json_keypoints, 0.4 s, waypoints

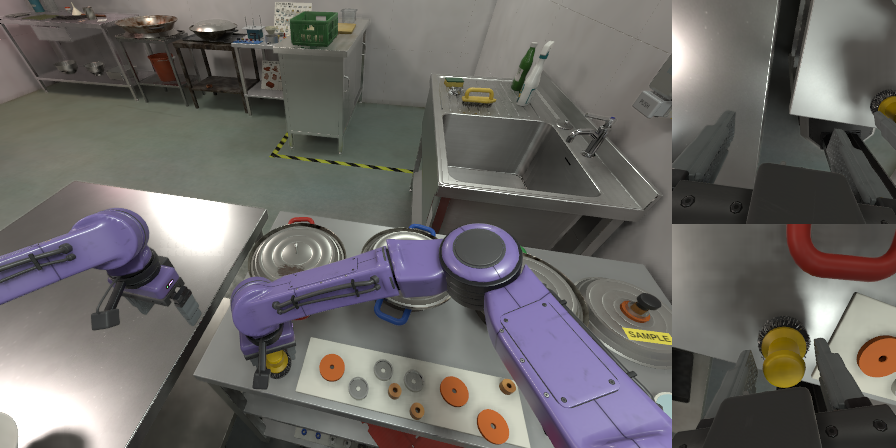R 381 116 54, 0 0 -100, 26 -97 0, 59. L 430 309 170, 0 0 -100, -26 -97 0, 94. Base. Camera 132 -3 682, 72 -3 -70, -4 -100 0
{"right": {"points": [380.6, 115.8, 173.7, 370.5, 154.4, 53.8, 390.9, 78.1, 53.6]}, "left": {"points": [429.5, 308.8, 289.9, 414.8, 254.1, 169.7, 444.5, 364.1, 170.1]}, "base": [0.0, 0.0, 0.000]}

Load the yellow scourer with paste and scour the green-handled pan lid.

{"right": {"points": [380.2, 116.0, 163.9, 370.0, 154.6, 44.1, 390.5, 78.3, 43.8]}, "left": {"points": [429.5, 308.6, 290.2, 414.8, 253.9, 170.0, 444.4, 364.0, 170.3]}}
